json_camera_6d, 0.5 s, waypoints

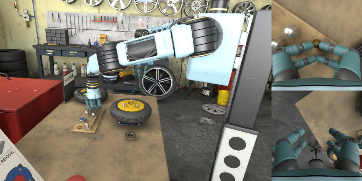R 24 -109 1073, -6 94 33, -49 26 -83, 58, tips 18 -37 131, 19 37 131, -19 37 131, -19 -37 131. L -225 110 926, -6 94 33, -50 -32 81, 9, tips 19 12 109, 19 -13 109, -19 -7 108, -19 7 108. Base. Camera 426, 5 -94 -34
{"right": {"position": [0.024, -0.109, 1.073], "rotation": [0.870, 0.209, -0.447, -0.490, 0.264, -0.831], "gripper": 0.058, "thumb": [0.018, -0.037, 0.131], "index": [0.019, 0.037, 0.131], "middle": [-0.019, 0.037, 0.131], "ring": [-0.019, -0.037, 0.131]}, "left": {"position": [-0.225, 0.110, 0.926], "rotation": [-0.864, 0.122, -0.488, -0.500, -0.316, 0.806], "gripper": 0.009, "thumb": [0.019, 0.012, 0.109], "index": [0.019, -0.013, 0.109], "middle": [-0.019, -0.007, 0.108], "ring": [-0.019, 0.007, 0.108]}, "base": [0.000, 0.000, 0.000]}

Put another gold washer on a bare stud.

{"right": {"position": [0.023, -0.109, 1.073], "rotation": [0.870, 0.208, -0.447, -0.490, 0.265, -0.830], "gripper": 0.058, "thumb": [0.019, -0.038, 0.131], "index": [0.019, 0.038, 0.131], "middle": [-0.019, 0.038, 0.131], "ring": [-0.019, -0.038, 0.131]}, "left": {"position": [-0.218, 0.088, 0.914], "rotation": [-0.955, 0.049, -0.292, -0.291, -0.337, 0.896], "gripper": 0.000, "thumb": [0.019, 0.009, 0.107], "index": [0.019, -0.009, 0.106], "middle": [-0.019, -0.005, 0.106], "ring": [-0.019, 0.005, 0.106]}, "base": [0.000, 0.000, 0.000]}
